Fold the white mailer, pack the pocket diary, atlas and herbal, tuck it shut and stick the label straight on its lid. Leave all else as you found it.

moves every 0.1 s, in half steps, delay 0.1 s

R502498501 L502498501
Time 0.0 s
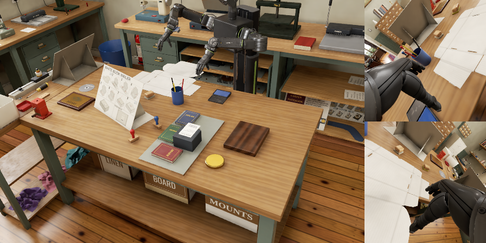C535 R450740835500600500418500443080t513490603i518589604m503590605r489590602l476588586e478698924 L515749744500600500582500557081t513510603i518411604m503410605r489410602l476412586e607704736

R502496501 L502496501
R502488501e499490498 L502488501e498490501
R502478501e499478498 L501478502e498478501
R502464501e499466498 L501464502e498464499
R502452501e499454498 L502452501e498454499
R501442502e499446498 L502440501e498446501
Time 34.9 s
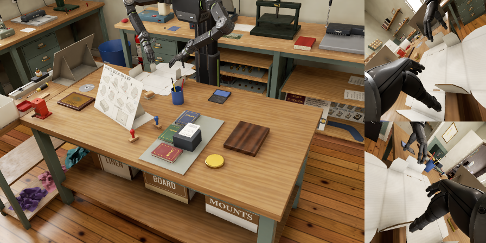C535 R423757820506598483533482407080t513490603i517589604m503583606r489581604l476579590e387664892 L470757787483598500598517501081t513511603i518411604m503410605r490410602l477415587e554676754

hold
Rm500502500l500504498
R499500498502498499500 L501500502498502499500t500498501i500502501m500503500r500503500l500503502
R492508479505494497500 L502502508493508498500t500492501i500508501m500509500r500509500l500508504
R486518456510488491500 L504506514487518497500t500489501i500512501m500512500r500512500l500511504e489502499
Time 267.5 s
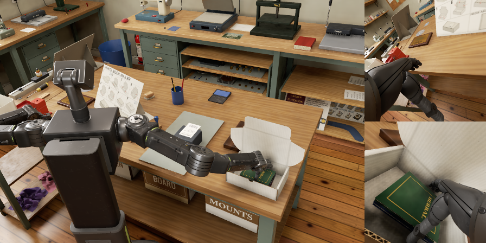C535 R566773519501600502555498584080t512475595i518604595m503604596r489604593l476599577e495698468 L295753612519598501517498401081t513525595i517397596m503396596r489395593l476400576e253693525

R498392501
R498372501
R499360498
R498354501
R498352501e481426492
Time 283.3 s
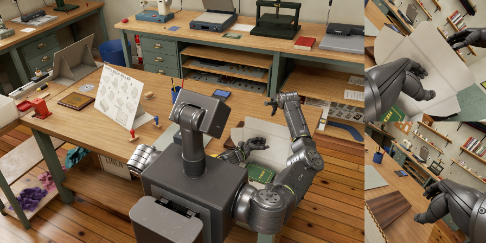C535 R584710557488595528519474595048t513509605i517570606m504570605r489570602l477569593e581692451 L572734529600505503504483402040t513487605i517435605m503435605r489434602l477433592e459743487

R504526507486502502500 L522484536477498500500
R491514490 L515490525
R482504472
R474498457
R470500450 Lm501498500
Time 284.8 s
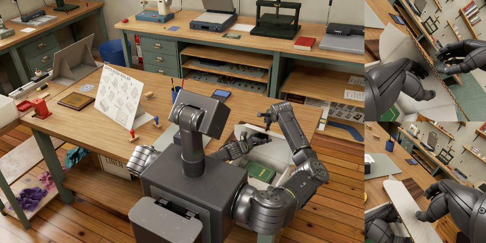C535 R574723543484598510520493598042t512515604i517570606m504570605r489570602l478569593e586701444 L575735534600505503505471404038t513487605i518437605m504435605r489434602l477433592e462741490

R498538499482500503500t502485500e489488513 L489548480
R500532500486500502500t501487500l499503499e491486513 L481542468
R500528500488500503500l499503499e493484512 L475536459m500498500
R502522499490500503500t497498500e492486510 L472530458i499497500m500503499
Rt496503501 L479520466i499502500m500505499
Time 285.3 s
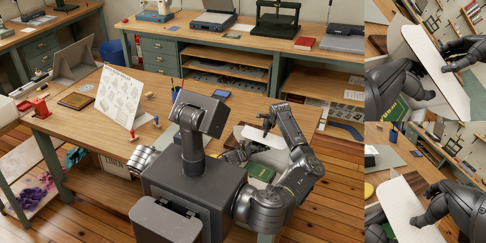C535 R573729543482598499520505598060t518497604i517570606m504570605r489570602l478569593e584698446 L572744530600505503505471405045t513487605i518431605m503429606r489434602l477433592e458746484

Rt494506501 Li500504500
Rt494508501 Li500504500m500503500
Rt493511500l499503499
Rt492511500
Rt492511500l499503499
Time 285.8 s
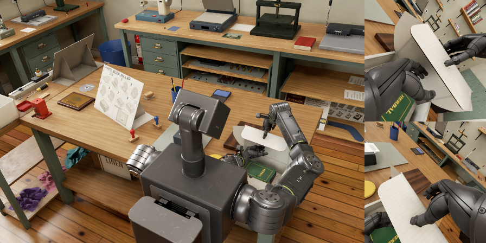C535 R574730543481598497520507598054t515503604i517570606m504570605r489570602l478569593e584698447 L570746527600505503504471404040t513487605i518434605m503434605r489434602l477433592e456747482

Rt493509500
Rt495507499
Rt496505499
hold
Rl499503499
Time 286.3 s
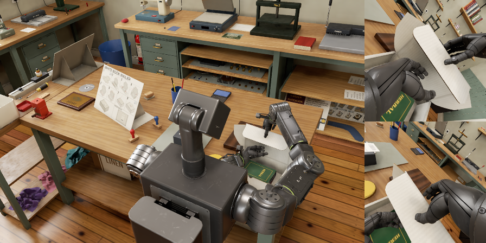C535 R574730543481598497520507598045t511511604i517570606m504570605r489570602l478569593e584698447 L570746527600505503504471404040t513487605i518434605m503435605r489434602l477433592e456747482

Rt498501500
R499506496501502498500t501500500i500495500m500495500r500495500l499501498 L484500496500502500500
R497508488501504498500l499495498 L460506490502502501500e463510487
R496512485501506498500t501500501i500495500m500495500r500495500 L426512484507504502500e428514479
R496512486502508499500i500495500m500495500r500495500l500498499 L394516480509506504500
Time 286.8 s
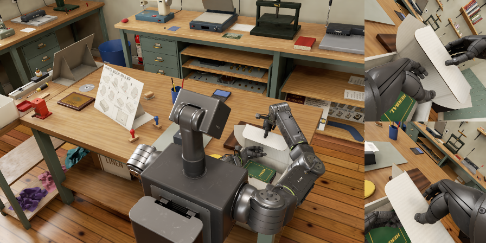C535 R573731542482598497522507597042t513510604i517565606m504565605r489566602l477565592e585698446 L565746526600506502504472404040t513487605i518434605m503435605r489434602l477433592e452748480

R499514490502508499500t500504500i500498500m499500500r500494500l500497500 L373518480512508505500
R502514493500508500500t499509499i500497499m500500499 L362518486514510505500
R504516493500508500500 L363514505516510506500e360468502
R504516493500508500500 L367506531520512507500e367450520
R505516495500510500500l500499500 L386494561520514507500
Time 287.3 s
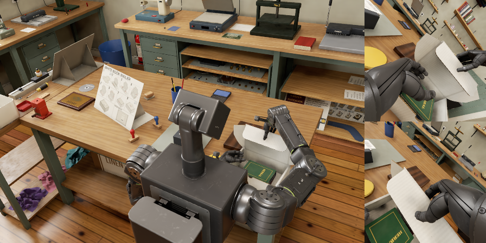C535 R573733540482598498527507596034t514516604i517561605m504564604r490560602l477562592e586700444 L539750525599510497499481402040t513487605i518434605m503435605r489434602l477433592e425745479

R505516495500510500500 L415482593520514507500
R504514493500510500500 L450472616520514507500
R506514492500508500500 L484464630519512508500
R506516492500508500500 L511460636516510506500
R506516492500510500500 L527456634514508507500
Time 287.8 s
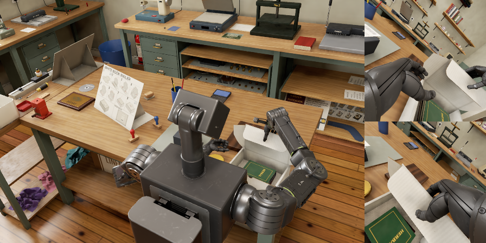C535 R574735539482598499533507594032t514518604i517562605m504564604r490560602l477561592e586702443 L530745547598515489490494401040t513487605i518434605m503435605r489434602l477433592e418731495

R506514492500510500500 L532458624512506505500
R506514490502510499500 L529462604510504506500
L522472575507502504500
R504508493 L513482542
R503506495500502500500
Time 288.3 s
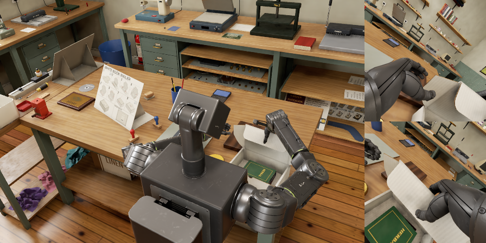C535 R574737538482598500538507592032t514518604i517562605m504564604r490560602l477561592e587703442 L535739566597518487487500401040t513487605i518434605m503435605r489434602l477433592e427721508

hold
hold
hold
hold
R503502497
L503500497
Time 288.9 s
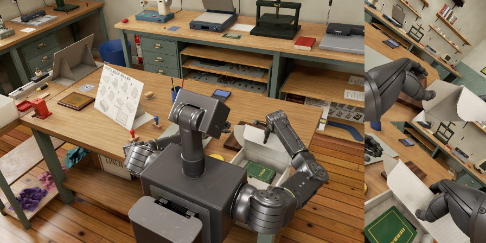C535 R574737538482598500538507592033t514518604i517562605m504564604r490560602l477561592e587703442 L535739567597519487487500401040t513487605i518434605m503435605r489434602l477433592e428720509

Rt499504500i500496500m500497501r500498500l500497500 L505500495
hold
Rr500498500
R503502497t499506500i500495500m500497500r500497500l500498500 L501498498
Rt499507499i500494499m500497499l500498500
